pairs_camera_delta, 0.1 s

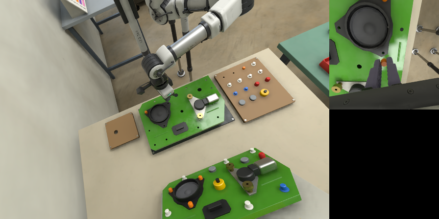R 7 -56 705, 20 39 90, -57 -70 43, 13. Base. Camera 705, -20 -39 -90

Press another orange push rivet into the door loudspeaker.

position x=-2 y=+5 z=+8 rotation rx=-0.2 ry=-0.1 rz=+0.1 grip=-12 | base forward=+0 left=+0 turn_left=+0.0
